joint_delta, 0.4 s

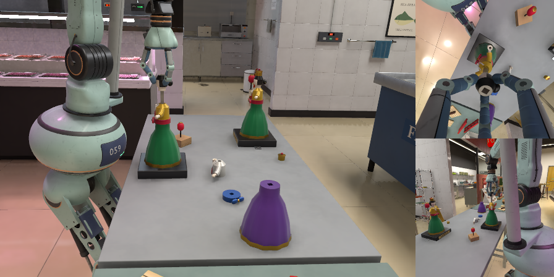R joints 13 -14 127 2 59 -40, 281 -64 291, 0 -1 -100, 89 45 0, 29, tips 0 -21 146, 20 12 146, -20 11 146. Torso joints 268. Base. Camera 774 -981 476, -33 88 -33, 93 36 3

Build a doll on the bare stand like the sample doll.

R498520528501452500485t500515494i482489491m518490491 B500500500
